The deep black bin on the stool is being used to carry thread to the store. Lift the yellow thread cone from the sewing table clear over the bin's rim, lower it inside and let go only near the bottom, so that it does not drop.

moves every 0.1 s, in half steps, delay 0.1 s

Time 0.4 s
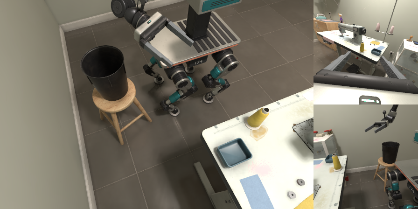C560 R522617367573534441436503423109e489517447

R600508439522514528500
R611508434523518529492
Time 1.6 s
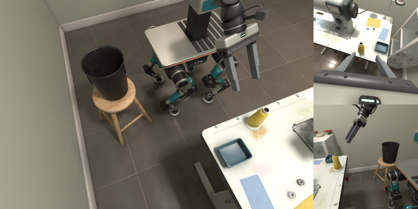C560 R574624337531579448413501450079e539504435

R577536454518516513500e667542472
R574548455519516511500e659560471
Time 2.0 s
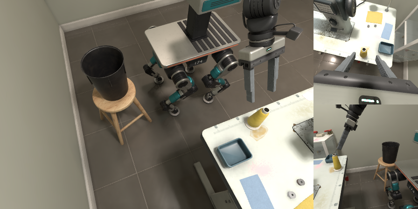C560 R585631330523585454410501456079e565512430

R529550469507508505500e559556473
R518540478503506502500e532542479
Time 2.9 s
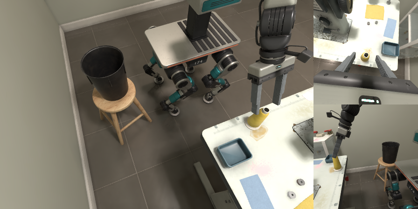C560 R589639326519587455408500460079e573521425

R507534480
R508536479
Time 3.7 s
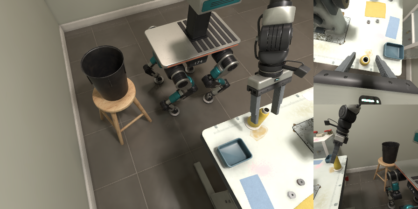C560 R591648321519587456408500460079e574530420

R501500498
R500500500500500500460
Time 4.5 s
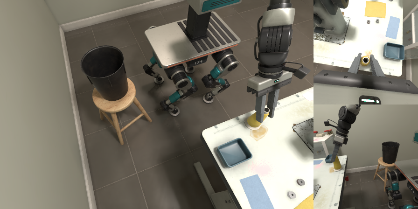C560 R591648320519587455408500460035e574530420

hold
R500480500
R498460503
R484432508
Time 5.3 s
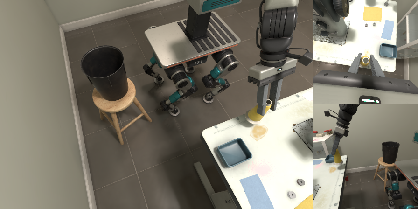C560 R585634324518587455407500463035e571517427

R377466565502520501500
R373484567500522500500
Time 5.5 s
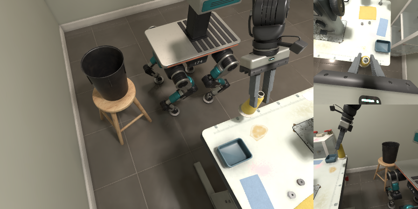C560 R575630329516587454405500468035e566511431

R372492569500524500500
R371500570500526500500
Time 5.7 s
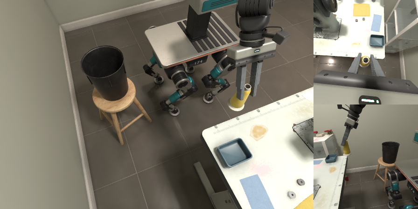C560 R564628334513587453403500474035e560507434

R371502570502528501500
R371506570503528500500
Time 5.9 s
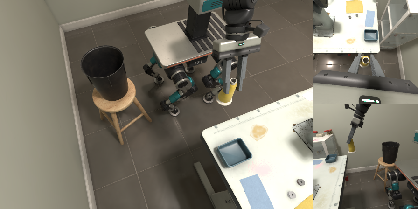C560 R554628340509587452402500481035e555503437

R371506570503530500500
R370506569500530500500
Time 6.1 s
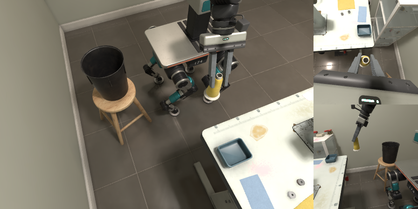C560 R543629346505587452401500489035e549501439

R371506570500532500500
R368506571500532500500
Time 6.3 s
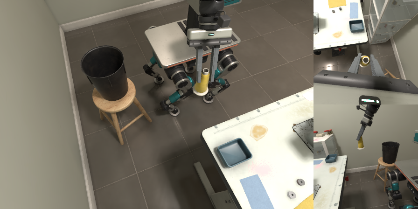C560 R532629352501587451400500498035e542499442

R370506572502532501500
R371506570502532501500
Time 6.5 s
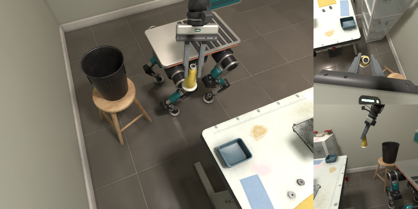C560 R521629358496587451400500508035e535497445

R374506570502534501500e407490541
R373508571500534500500e397494547
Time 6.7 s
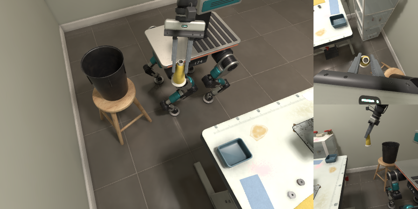C560 R510630364492587452401500517035e529496448

R373506571500534500500e402498551
R371506570500534500500e418502549
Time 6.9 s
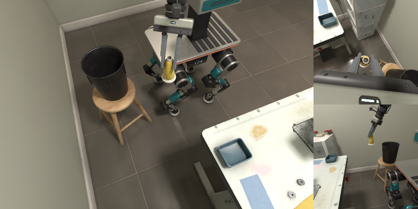C560 R500631370487587453404500527035e520496452

R370506572500534500500e434502544
R369506573500534500500e445504539
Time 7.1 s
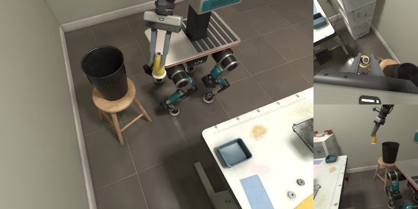C560 R489631375482587455407500536035e514496456

R370504572500532500500e454504533
R370504572500532500500e462504529
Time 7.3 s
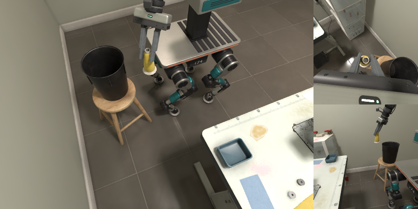C560 R478631382478587457411500545035e509496459

R370504572500532500500
R372506573502532501500
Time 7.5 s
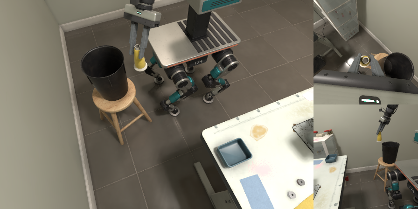C560 R467632388475587459415500553035e506497462

R372506573502530501500
R372504573502528501500
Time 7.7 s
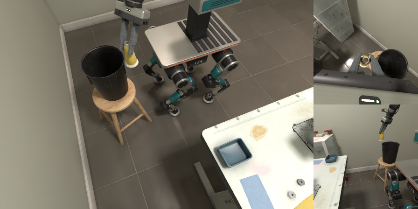C560 R457632394471588461420500561035e505497462

R372506573500526500500
R373506571499524502500
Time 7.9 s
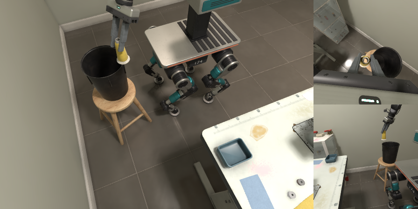C560 R446633400468588464426500567035e503499461

R373510571499524502500
R381518567502520501500
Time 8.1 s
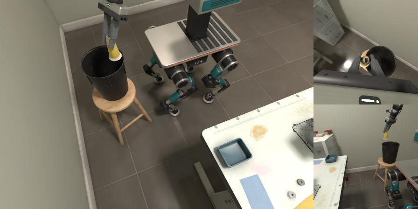C560 R435634406465588466430500572035e500501461

R393524561502518501500
R411532549502514501500
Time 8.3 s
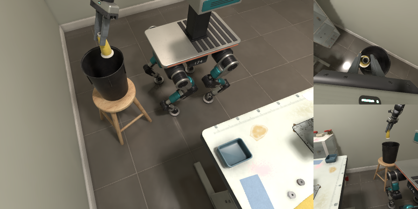C560 R425635412464588468435500576035e496503460

R428540542500512500500
R450544528
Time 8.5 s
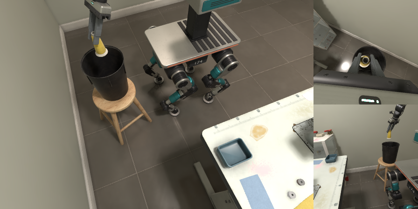C560 R418638416462588470438500578035e492507460

R471542516
R485528507
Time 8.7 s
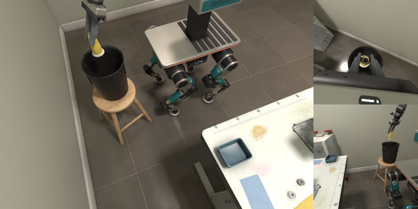C560 R413643418462588471440500580035e487509462

R496514502499500502500
hold
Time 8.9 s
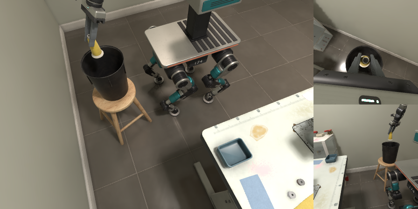C560 R413645419462588471440500580035e485511464

hold
R500500500
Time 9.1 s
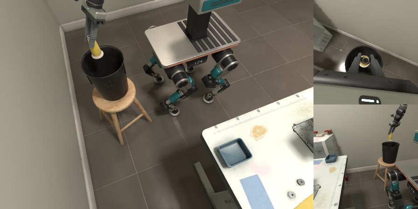C560 R413645419461587471440500580035e484511466

hold
R496510499
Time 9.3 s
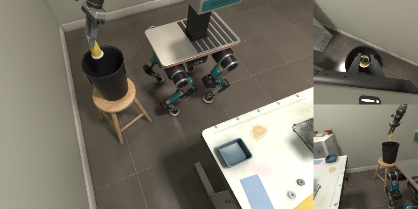C560 R413645419461587471440500580035e484511466

R491530496
R484558491
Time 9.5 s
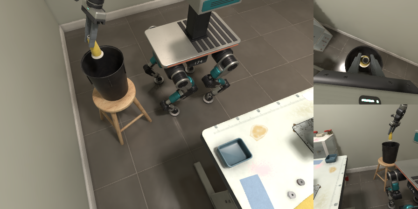C560 R412646419461587471440500580035e482512467

R480586486
R477606484
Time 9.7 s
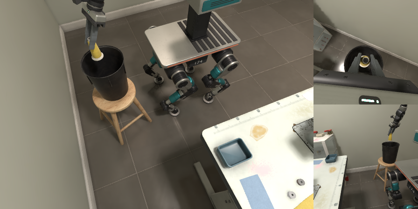C560 R411651418461588471440500580035e475518471

R474620484
R476630485
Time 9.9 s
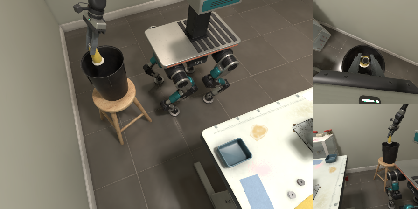C560 R409660417461588471439500580035e468528475

R479636488
R485640490
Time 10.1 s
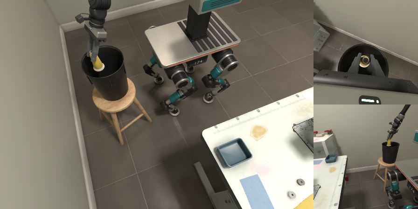C560 R407674415461588471439500580035e461539477

R489640492
R492638494
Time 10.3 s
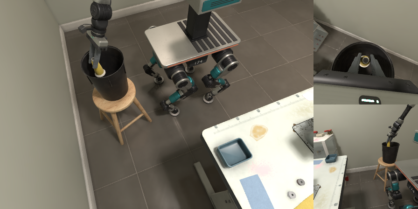C560 R406683415462588471440500580035e457551478

R495632497
R498624496
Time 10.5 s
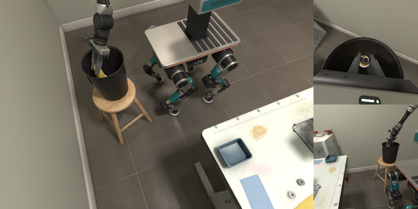C560 R405695414461588471440500580035e455562479

R498612499
R500600500
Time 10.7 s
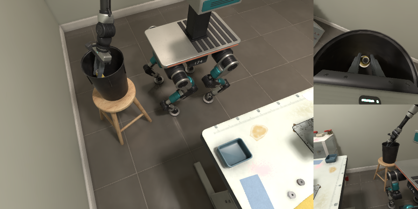C560 R405705414461587471440500580035e454572479

R502586501
R503574500
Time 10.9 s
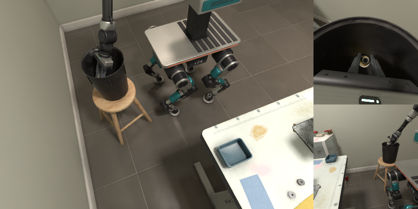C560 R405713414461587471440500580035e455580478

R500560500
R500548500
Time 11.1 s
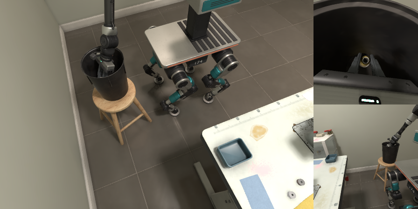C560 R405721414461587471439500580035e455585478

R500536500
R500524500
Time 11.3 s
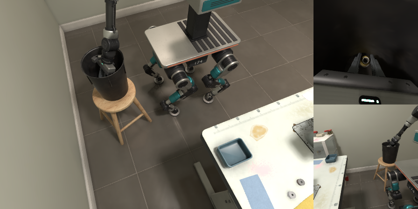C560 R405723414461587471440500580035e456589477

hold
hold
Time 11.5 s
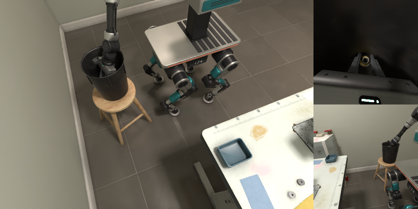C560 R405725414461587470439500580035e456590477

hold
R502508501501500498530
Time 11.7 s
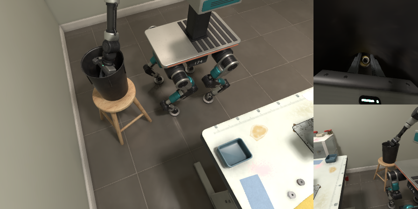C560 R405725414461587470439500580035e456590477

hold
hold
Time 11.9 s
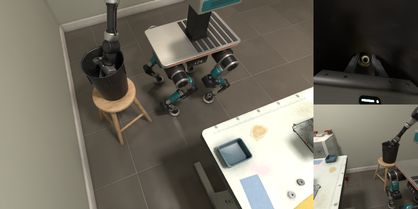C560 R405726414462588471439500580065e456590477

hold
R500498500
R500484500
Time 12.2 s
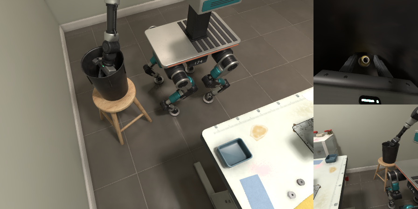C560 R405726414462588471439500580065e456590476

R500466500
R499440502
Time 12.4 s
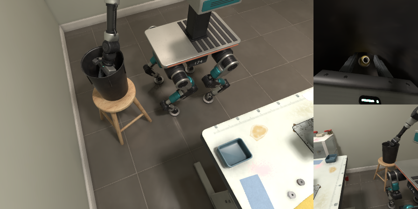C560 R405725414462588471439500580065e456588477

R499420502
R499398502e491398506
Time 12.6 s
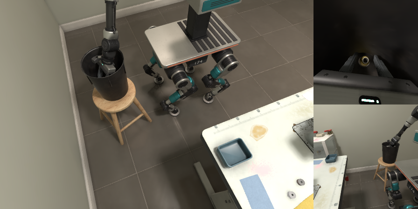C560 R405720414462588471439500580065e455582478

R502384501e497384505
R503374502500500500500e503374502
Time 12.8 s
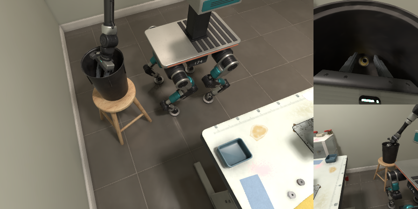C560 R405711414461587471439500580065e454573479

R507372505e512370501
R508370506
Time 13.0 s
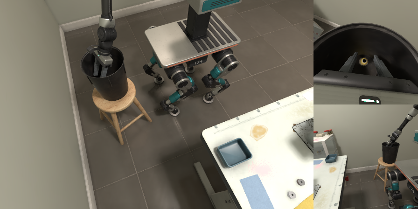C560 R405700414461587471439500580065e455562479

R511370508
R516372512
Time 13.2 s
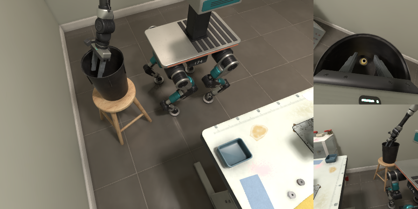C560 R406689415461587471440500580065e457551479

R520376514
R523386516
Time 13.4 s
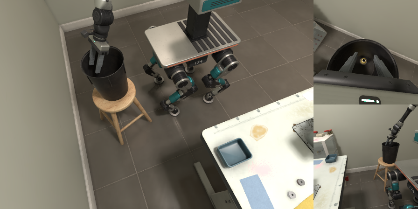C560 R407678416461587471440500580065e460541480

R523398519
R526414519
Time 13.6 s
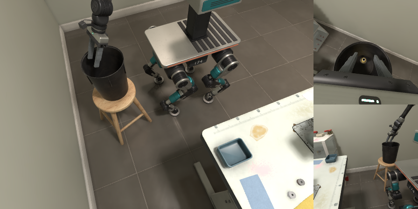C560 R409669417461587471439500580065e464532480

R524426517
R521442515
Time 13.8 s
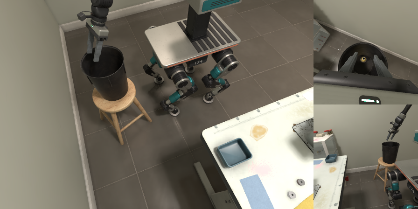C560 R411661419461587471440500580065e468525480

R517454514
R510472510
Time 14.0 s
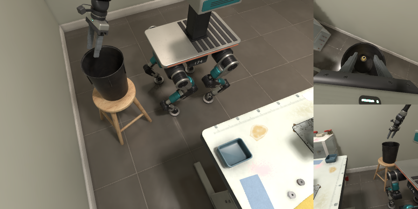C560 R413656420461587471439500580065e471521480

hold
R502496501
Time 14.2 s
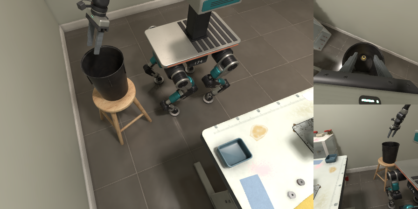C560 R413654421461587471439500580065e472519480

hold
hold
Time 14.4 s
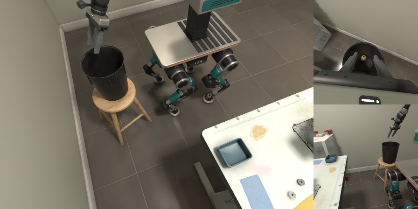C560 R414654421461587471439500580065e473519480

hold
hold
